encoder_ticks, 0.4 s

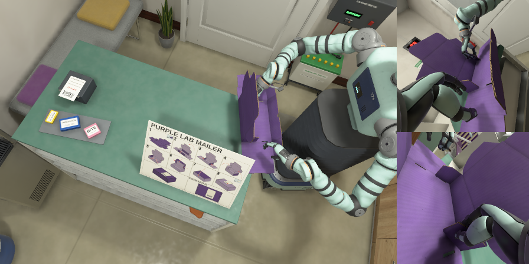R joints 45 32 -36 103 61 -80 30, 531 -66 920, 18 -1 -98, 70 71 12, 0, tips 12 32 103, 18 41 105, 2 42 104. L joints 15 40 -6 122 82 -72 -3, 457 193 946, 32 -21 -93, -56 75 -36, 41, tips 13 -12 104, 18 -66 105, 3 -67 105. Torso joints 266. Base. Camera 872 575 2101, -8 -38 -92, -100 1 8
2565,2415,1636,3220,2746,1139,2392,0,12,32,103,18,41,105,2,42,104,2222,2508,1985,3433,2983,1224,2015,41,13,-12,104,18,-66,105,3,-67,105,266,0,0,2048

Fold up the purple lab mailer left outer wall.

2559,2411,1631,3204,2743,1152,2378,0,18,63,86,15,19,91,4,32,99,2159,2507,1980,3582,2948,1189,2197,50,13,-8,104,18,-70,105,3,-70,105,266,0,0,2048
